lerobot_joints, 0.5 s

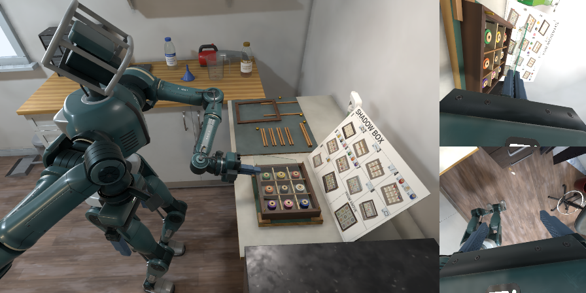R joints 168 79 -133 116 -62 115 -142, 300 -379 309, 0 1 -100, 0 -100 -1, 110. L joints 82 5 -104 96 7 -100 17, 558 -16 139, 95 18 -25, 24 5 97, 1. Torso joints 439. Base. Camera 570 -660 834, -16 73 -67, 98 17 -5
{"right_j1.pos": 168.4, "right_j2.pos": 79.2, "right_j3.pos": -133.3, "right_j4.pos": 116.3, "right_j5.pos": -62.4, "right_j6.pos": 114.9, "right_j7.pos": -142.0, "right_grip.pos": 100, "left_j1.pos": 81.8, "left_j2.pos": 5.0, "left_j3.pos": -104.0, "left_j4.pos": 96.0, "left_j5.pos": 7.5, "left_j6.pos": -99.9, "left_j7.pos": 17.0, "left_grip.pos": 1, "t1.pos": 438.8, "forward.pos": 0.0, "left.pos": 0.0, "turn_left.pos": 0.0}

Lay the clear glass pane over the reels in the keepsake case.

{"right_j1.pos": 168.4, "right_j2.pos": 79.2, "right_j3.pos": -133.3, "right_j4.pos": 116.3, "right_j5.pos": -62.4, "right_j6.pos": 114.9, "right_j7.pos": -142.0, "right_grip.pos": 100, "left_j1.pos": 79.7, "left_j2.pos": 3.1, "left_j3.pos": -108.3, "left_j4.pos": 93.5, "left_j5.pos": 2.7, "left_j6.pos": -101.1, "left_j7.pos": 21.2, "left_grip.pos": 0, "t1.pos": 439.0, "forward.pos": 0.0, "left.pos": 0.0, "turn_left.pos": 0.0}
